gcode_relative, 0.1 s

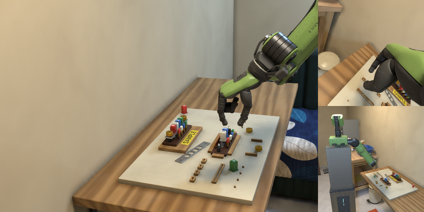R 390 -370 1068, -2 -6 -100, 53 -85 4, 13, tips 15 27 125, 15 66 126, 6 44 74, -10 40 66. Base. Camera 1297 129 1491, -72 -60 -34, -62 78 -5

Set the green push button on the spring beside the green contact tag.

G91 G1 X-9.5 Y-5.0 Z-12.0 A0.2 B1.0 C-3.5 S16.9
